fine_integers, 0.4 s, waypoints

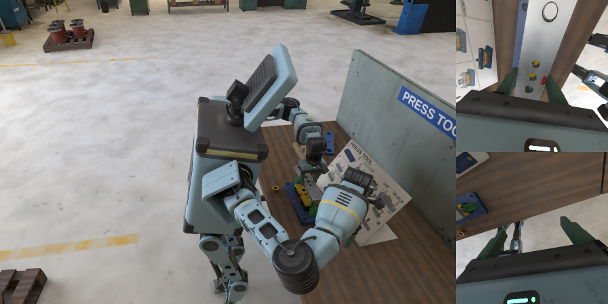R 346 -350 315, 0 1 -100, 0 -100 -1, 110. L 383 53 154, 0 0 -100, -100 -10 0, 56. Base. Camera -54 -941 1087, 5 80 -60, 100 -6 0
34556,-35009,31478,-31361,7,-39,11000,38255,5300,15391,-23271,21088,36,5592,0,0,0

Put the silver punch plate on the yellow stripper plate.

34487,-35011,31527,-31363,7,-49,11000,38167,5303,12279,-23314,20939,103,4585,4,14,-2
